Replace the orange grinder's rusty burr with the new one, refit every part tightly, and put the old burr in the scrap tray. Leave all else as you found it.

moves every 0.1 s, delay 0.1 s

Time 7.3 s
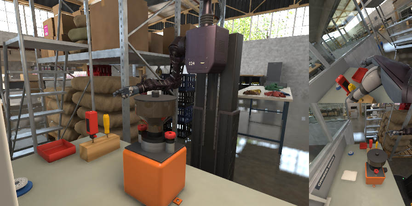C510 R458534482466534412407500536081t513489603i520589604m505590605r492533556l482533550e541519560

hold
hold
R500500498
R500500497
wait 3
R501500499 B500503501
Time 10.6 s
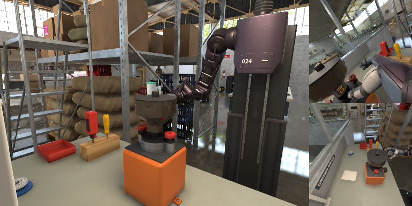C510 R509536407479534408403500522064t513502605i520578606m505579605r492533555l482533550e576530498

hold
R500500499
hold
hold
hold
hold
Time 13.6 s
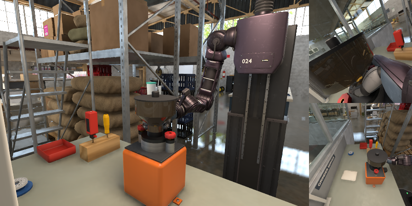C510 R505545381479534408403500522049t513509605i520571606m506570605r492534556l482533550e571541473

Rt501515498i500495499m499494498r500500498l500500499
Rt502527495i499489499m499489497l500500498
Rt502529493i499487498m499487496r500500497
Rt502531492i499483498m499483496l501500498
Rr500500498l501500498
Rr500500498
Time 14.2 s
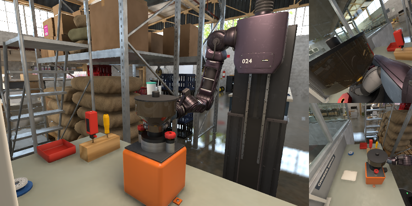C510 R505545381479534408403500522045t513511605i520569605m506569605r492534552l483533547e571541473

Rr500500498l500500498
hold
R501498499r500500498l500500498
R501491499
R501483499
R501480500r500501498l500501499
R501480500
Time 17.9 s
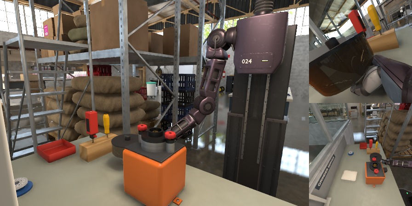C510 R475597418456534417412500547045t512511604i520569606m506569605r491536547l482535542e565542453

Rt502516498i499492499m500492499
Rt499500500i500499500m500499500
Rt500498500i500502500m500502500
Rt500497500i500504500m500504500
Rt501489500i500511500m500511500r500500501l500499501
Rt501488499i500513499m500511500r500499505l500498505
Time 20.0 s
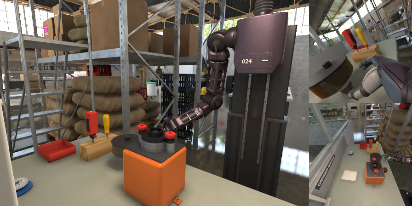C510 R489584439456534417412500547066t513500604i520579606m506579605r491533556l482532552e584540476

R520448489
R520448485
R518452486e507484527
R514460489e501486523
R509474493e500492513
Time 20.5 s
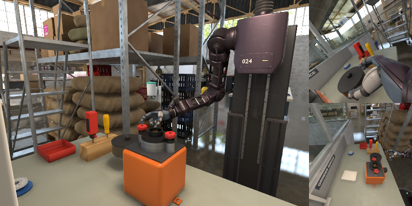C510 R499557435456534417412500547066t513500604i520579606m506579605r491533556l482533551e594532494

R504489496e501497504
hold
R500500498
hold
R500499497500499500500
R498497489500497500500
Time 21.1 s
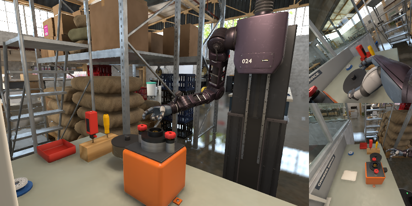C510 R500553433456534417412500547066t513500604i520579606m506579605r491533556l482533551e594529497

R495493474500494501500e482506496
R493489457501490502500e470509492
R493483441502485502500e456509490
R495477431505481503500e443506488
R501473426509477505500e434501485
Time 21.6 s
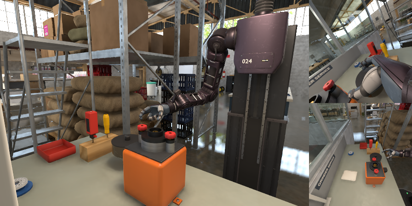C510 R498548416468534411406498533066t513500604i520579605m506579605r491533556l482533551e581533494

R508472426514473508500e427493483
R514473433519470510500e422483482
R517478447524469513500e423473484
R517485464529469516500e427462486
R512492483533471517500e434453490
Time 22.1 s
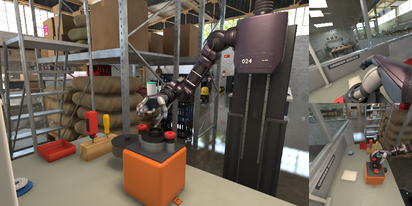C510 R504535381504557418403481482066t513500604i520579605m506579605r491533556l482533551e544528485

R505497502535474517500
R498499517535477516500
R493500528533481514500e466448504
R490499533529486511500e475452507
R489498533524490508500e484460509
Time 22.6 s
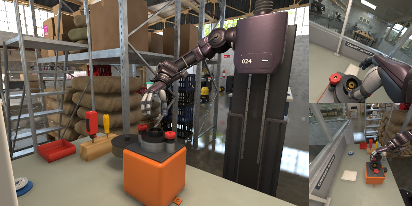C510 R505535385507595470429484431066t513500604i520579605m506579605r491533556l482533551e518502482

R491497529519493505500e491470508
R494498520513495503500e495480506
R497499509
R500499502
hold
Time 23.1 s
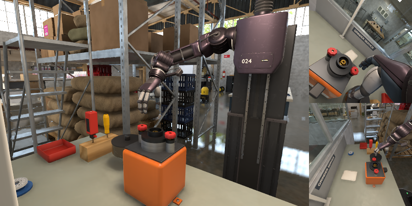C510 R500535399500600500439500421066t513500604i520579605m506579605r491533556l482533551e513489485

hold
hold
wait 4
R494505490t500506500i500490500m499489500
R487510480
R485512477i500496500m500495500
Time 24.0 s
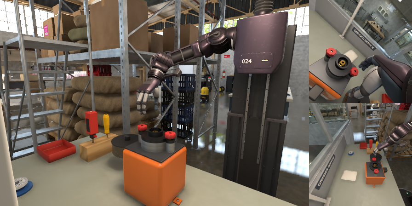C510 R498536396501600499439500421058t513503604i520573606m505574605r491533556l482533551e513490484

R487511480501500501500t500505500i500498500m500498500
R492506488m500498500l500500499
R498502496t500512500i500493500m500493499r500501498l500500498
Rt500506500i500498500m500497500r500500499l500500499
Rt500499500i500501500m500501500
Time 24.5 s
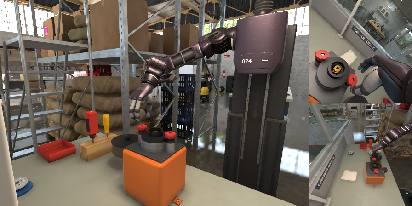C510 R493540389500600500439500421041t513513605i520567606m505566605r491534555l482533549e512497475

Rr500500501l501500501
hold
Rm500501500
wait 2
R498511498
R495522496499500500500
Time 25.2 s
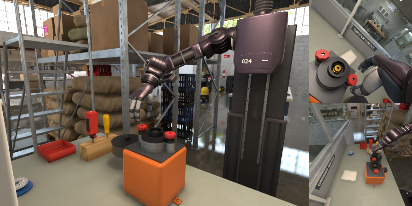C510 R494540390500600500439500421046t513510604i520569606m505568605r492534555l482533550e512497476

R493522495
R491516495
R486508495
R482501494500500500500t500501500
R484499488t500505500
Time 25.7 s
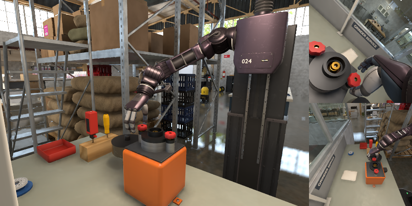C510 R489549387500600500439500421050t513506604i520569606m505568605r492534556l482533550e513501473

R490499481t500508500
R501499478t502509500
R511499480t505508500
R520499489t508505501
R524500499
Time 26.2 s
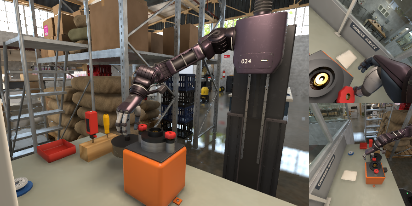C510 R485549380500600500439500421042t508514604i520569606m505568605r492534556l482533550e513503465

R520500510t507496501
R513500518t504492501
R502500522t501491500
R492500520t497490500
R483500512t495491500
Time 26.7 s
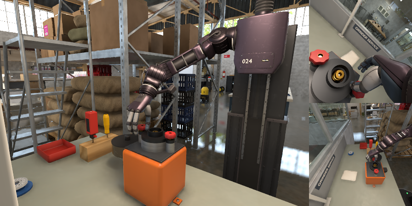C510 R492549384500600499439500421041t522515605i520569606m505568605r492534556l482533550e514503470

R479500502t493495500
R481499491t492502500
R488499482t492508500
R500499477t493512500
R511499478t498512500
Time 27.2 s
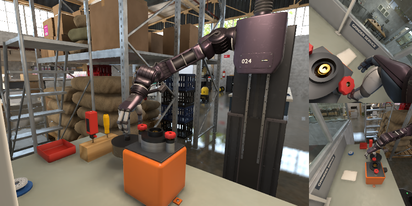C510 R484549385500600500439500421056t511500604i520569606m505568605r492534556l482533550e513502468

R520499487t504511501
R524499498t508506501
R521500510t509499501
R514501518t508491501
R503502522t505486502e498490521
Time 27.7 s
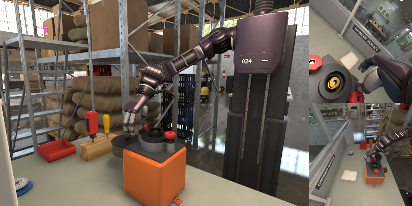C510 R491548379500600499439500420032t510524603i520569606m505568605r492534556l482533550e514504466

R492502522t500482502
R483501514t495484501
R478501505t489488500
R480500492t488498500
R488499482t489505500
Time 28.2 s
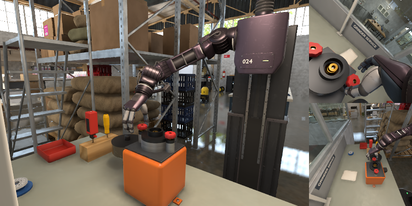C510 R487548387501600500439500421057t521499604i520569606m505568605r492534556l482533550e513501472

R501499477t493508500
R511499479t499509500
R519498488t505509501
R525499497t509506501
R523500509t510499501
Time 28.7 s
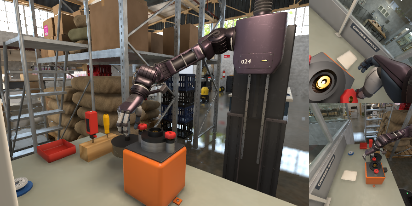C510 R486548379500600500439500421043t501513603i520569606m505568605r492534556l482533550e513503464

R516501519t510491502
R502502523t508486502
R490502522t502484502
R482501513t496487500
R479500503t491492500
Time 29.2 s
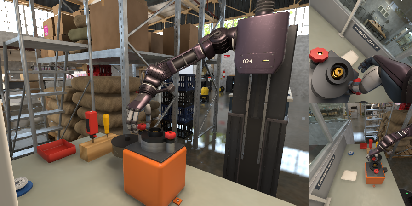C510 R491548385500600499439500421045t524511604i520569606m505568605r492534556l482533550e513502471

R482499491t490500500
R489499482t493506500
R501499478t495509500
R511499479t500511500
R520499487t506510501
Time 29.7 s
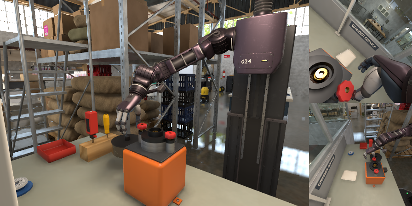C510 R484548382500600500439500421054t505502603i520569606m505568605r492534556l482533550e513502467

R525499497t511506501
R523501509
R515502519t510491502
R502501523t506487502
R490500521t500487501
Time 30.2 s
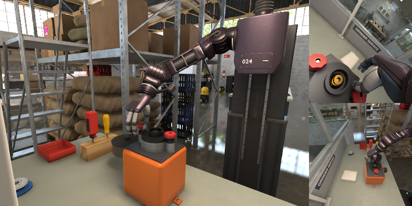C510 R492548381500600500439500421036t517520604i520569606m505568605r492534556l482533550e514503468

R483501512t496489500
R479500502t491494500
R482499491t490501500
R489499482t491508500
R501500478t497510500
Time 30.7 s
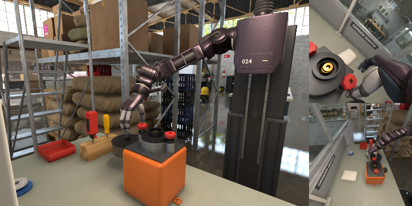C510 R485548386500600500439500421057t514500604i520569606m505568605r492534556l482533550e513501470

R512499480t502509500
R520499488t506507501
R524500499t508501501
R521501511t507495501
R513500520t503493501
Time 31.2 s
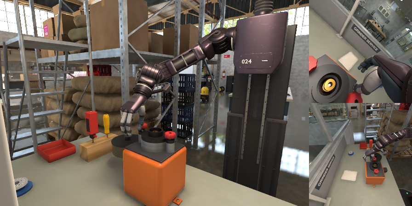C510 R489548378500600500439500421039t512517604i520569606m505568605r492534556l482533550e513504464

R500500521t500493500e498489520
R490500518t497495500
R483499509t495499500
R481499500t495503500
R484499489t497506500
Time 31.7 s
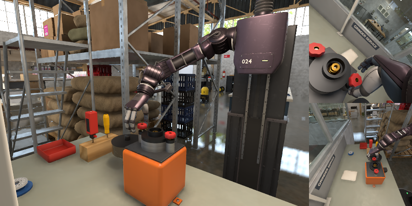C510 R489548387500600500439500421052t515504604i520569606m505568605r492534556l482533550e513500472

R492499481t500507500
R502499479t502506500
R512499482
R519500491t505501501
R523499500t505497501
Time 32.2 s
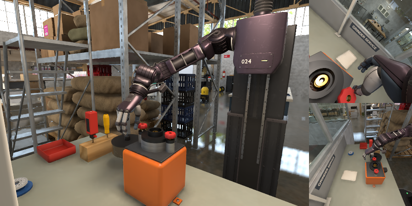C510 R485548379500600500439500421041t509515604i520569606m505568605r492534556l482533550e513503465

R519500511t504494501
R512500519t501493500
R500499520t499493500
R490499518t496495499
R484499509t495499499
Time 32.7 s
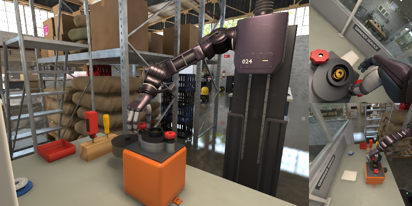C510 R492548384500600500439500421048t518508605i520569606m505568605r492534556l482533550e514502470

R481499500t495503500
R484499489t497505500
R491500483t500507500
R497500487t501505500
R501499495t503504500
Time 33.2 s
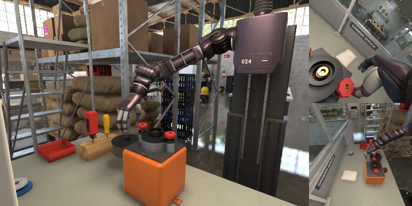C510 R483548384500600499439500421048t509508604i520569606m505568605r492534556l482533550e513501468

hold
Rt504501501
Rt504499501
hold
Rt503497500
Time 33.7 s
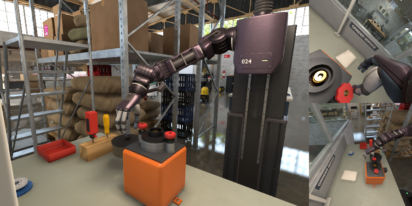C510 R483548382500600500439500421043t511513604i520569606m505568605r492534556l482533550e513502467

hold
R502500500t503496500
R504500497
R510500490t504495500
R516500488
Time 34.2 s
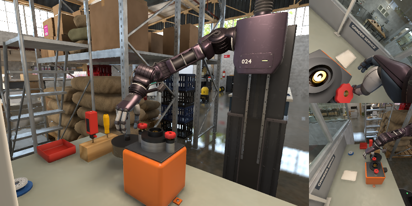C510 R483548382500600500439500421044t511513604i520569606m505568605r492534556l482533550e513502466

R522501493t506493500
R522501504t505491500
R516500515t501491500
R507499520t499495500
R497499519t497497500
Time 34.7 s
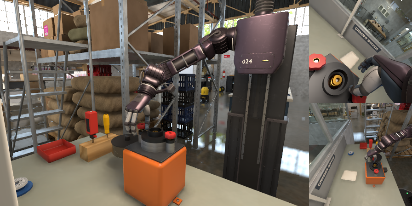C510 R492548381500600500439500421049t518507604i520569606m505568605r492534556l482533550e514504467

R494499515t496500500
R498499510t496503500
R505500507t497505500
R507500505t499504500
R506499504t500503500
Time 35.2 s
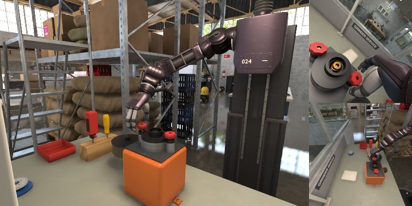C510 R491548389500600500439500421049t513507604i520569606m505568605r492534556l482533550e514500475

hold
hold
hold
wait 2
Rt500511500i500489500m500489500
Rt500512500i500488500m500488500
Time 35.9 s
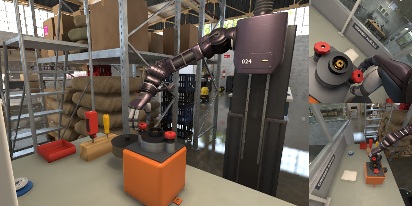C510 R492548390500600500439500421046t513510604i520569606m505568605r492534556l482533550e514500476

Rt500511500i500488500m500488500
Ri500496500m500495500
Rt500503499i500495499m500498499
Rt502516496i499490497m500493497r500500498l500500498
Rt503527490i498484495m500488494
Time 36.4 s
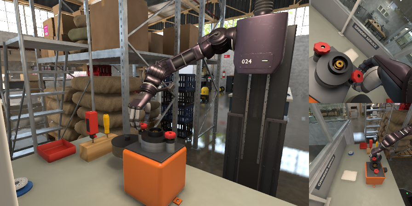C510 R492548390500600500439500421027t512519605i520559606m505557606r492534556l482533550e514500476

Rt504531488i497482494m499486494r500500497
R502499500500490500500t504532487i497481493m499485494l501500498
R502500500501470500500r500500498
R501498500500463500500i498480493r500500498l501500498e492478504
R501493501499477500500t505530488r500500498l500500498
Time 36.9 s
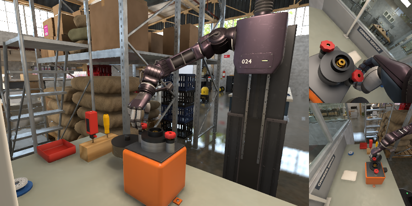C510 R492548390500600500456501410023t511522604i520558606m505556605r492534552l483533547e513497477

R502488501
R503486501500499500500t506530487r500500498l500500498
R502488501
hold
R500498500i495480493m500487494r500501498l500501499
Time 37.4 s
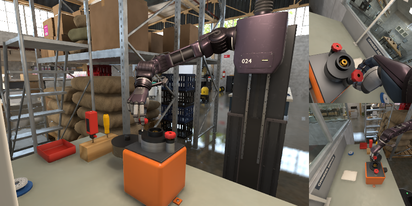C510 R493543390500600500475500403022t512521604i522558606m505555605r492533549l482533544e511492478

hold
hold
hold
R497500491500490500500
R491501483500480500500
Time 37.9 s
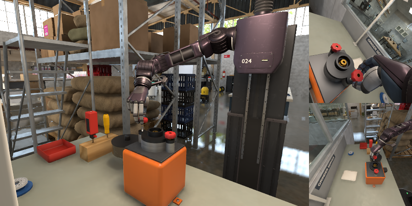C510 R492543390500600500475500403023t513521604i520558606m505555605r492534548l482534543e511492478

R488503479500476501500
R489508480500477501500
R491518484500483501500
R494526489500492501500
R496527493
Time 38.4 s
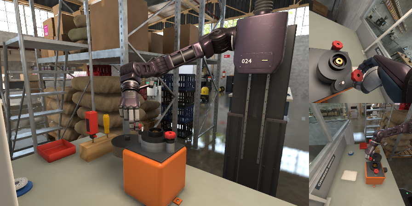C510 R487547381500600500511500401023t513521604i520558606m505554605r492534548l482534543e510497463

R498522496
R500516499
R501511500
R501505500
hold
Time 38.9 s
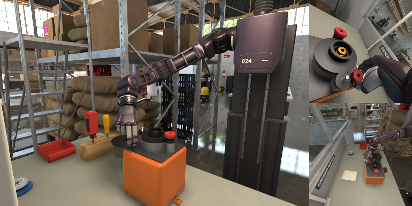C510 R485558379500600500513500401023t513521604i520558606m505554605r492534548l482534543e512502458

hold
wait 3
R501498501
hold
R502499500
hold
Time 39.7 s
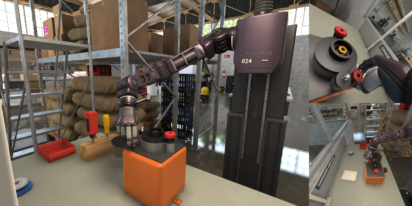C510 R485558379500600500513500401023t513521604i520558606m505554605r492534548l482534543e512502458

hold
Rt502517495i498489497m500494498r500501500
Rt499500500i500499500m500499500r500500499
Rt500498500i500502500m500502500r500499500
Rt500497500i500504500m500504500r500499500
Rt500491500i500510500m500511500r500500502l500500501
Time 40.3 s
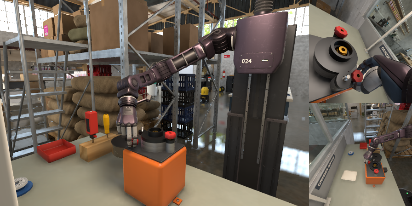C510 R485558379500600500513500401027t513518604i521559606m505555605r492534547l482534543e512502458

Rt500491500i500509500m500512500r500500503l500498502
Rt500494500i499505499m500508500r500501504l500499504
Rt500499500r500500504
Ri500499500r500500503l501500502
Rr500499503l500500501
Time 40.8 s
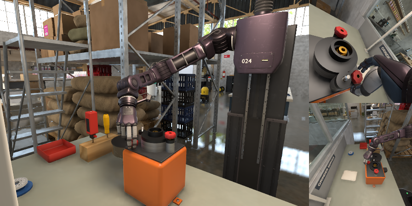C510 R485558379500600500513500401045t513510604i520568605m505568605r492534552l482533547e512502458

Rl500500501
Rl500500502
Rr500500501
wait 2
R501484500
R503468500500501500500t500499500i500501500m500501500
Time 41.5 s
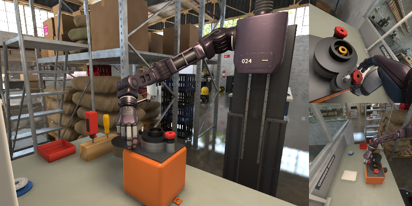C510 R485558379500600500513500401044t513511604i520568606m505568605r492533555l482532550e512502458

R510460498500507500500
R521462496500514500500
R532475493501523500500
R541489491501529499500
R545495490500532499500
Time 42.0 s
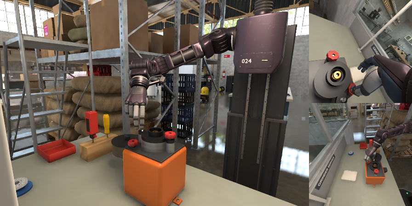C510 R495541377499600501487501401046t513510604i520568606m505569605r492533555l482532550e509496464

R545496489499532500500
R539497490499529500500e506516481
R532497492499525500500e503509479
R519497495500515500500e500502485
hold
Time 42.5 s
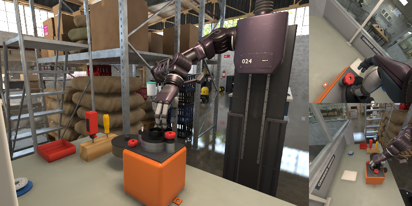C510 R515539372500600500441500420046t513510604i520568606m505569605r492533555l482532550e512502458

hold
hold
hold
hold
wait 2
R502508498499500500500e500499500
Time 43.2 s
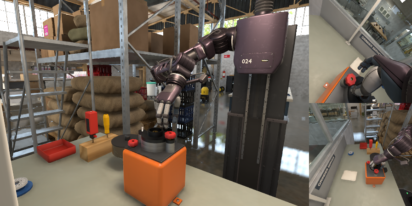C510 R515539372500600500439500421046t513510604i520568606m505569605r492533555l482532550e512502456

R502516496e499498499
R500519496
R499518497
R497513497
R493507496
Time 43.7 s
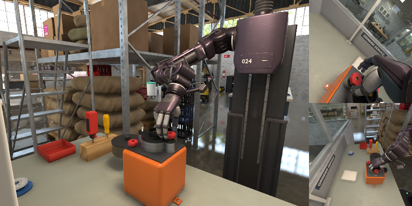C510 R515548371500600500439500421046t513510604i520568606m505569605r492533555l482532550e512503456

R487503496
R482500494
R483499488t500505500
R490499481t500508500
R501499479t503510500
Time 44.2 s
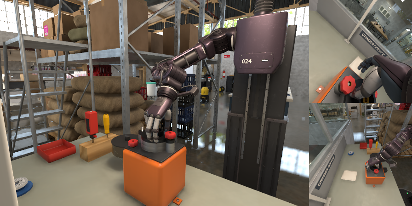C510 R507549367500600500439500421052t509504604i520568606m505569605r492533555l482532550e512503454

R512499480t506510501
R521500488t509506501
R524500499t509500501
R520500511t507496501
R512501519t504493500
